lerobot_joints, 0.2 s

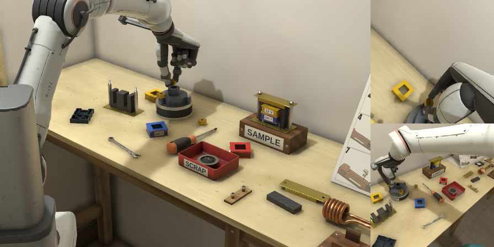R joints 31 30 78 -15 40 -1, 714 -377 96, 1 0 -100, 81 -59 1, 9, tips 22 45 176, 22 86 178, 10 64 89, -14 60 80, -31 59 72. Torso joints 371. Base. Camera -1066 -263 799, 90 -8 -43, -8 -100 1
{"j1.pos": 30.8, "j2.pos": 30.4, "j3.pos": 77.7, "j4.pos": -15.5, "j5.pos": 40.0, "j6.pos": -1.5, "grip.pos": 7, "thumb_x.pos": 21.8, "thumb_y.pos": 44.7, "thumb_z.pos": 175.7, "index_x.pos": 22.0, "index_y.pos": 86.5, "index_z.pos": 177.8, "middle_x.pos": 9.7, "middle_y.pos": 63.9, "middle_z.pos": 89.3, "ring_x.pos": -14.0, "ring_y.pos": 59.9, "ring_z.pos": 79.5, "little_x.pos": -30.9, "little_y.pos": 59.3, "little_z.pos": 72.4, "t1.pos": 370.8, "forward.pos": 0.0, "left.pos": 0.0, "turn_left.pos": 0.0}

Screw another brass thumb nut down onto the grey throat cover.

{"j1.pos": 30.8, "j2.pos": 30.6, "j3.pos": 77.8, "j4.pos": -15.4, "j5.pos": 39.6, "j6.pos": -1.3, "grip.pos": 0, "thumb_x.pos": 22.6, "thumb_y.pos": 52.6, "thumb_z.pos": 173.7, "index_x.pos": 23.3, "index_y.pos": 79.2, "index_z.pos": 175.5, "middle_x.pos": 9.6, "middle_y.pos": 63.9, "middle_z.pos": 89.3, "ring_x.pos": -14.2, "ring_y.pos": 60.3, "ring_z.pos": 79.1, "little_x.pos": -30.2, "little_y.pos": 58.8, "little_z.pos": 72.8, "t1.pos": 370.8, "forward.pos": 0.0, "left.pos": -0.1, "turn_left.pos": 0.0}
